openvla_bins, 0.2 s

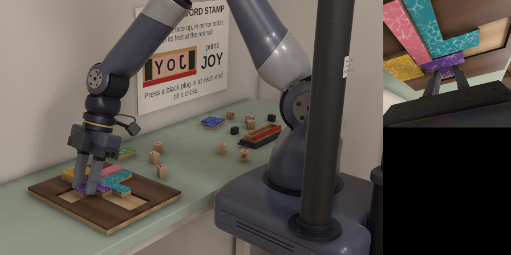R -224 122 1058, -23 97 5, 76 21 -61, 33. Camera 496, 1 -95 -32

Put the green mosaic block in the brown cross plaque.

128 126 128 128 128 128 95
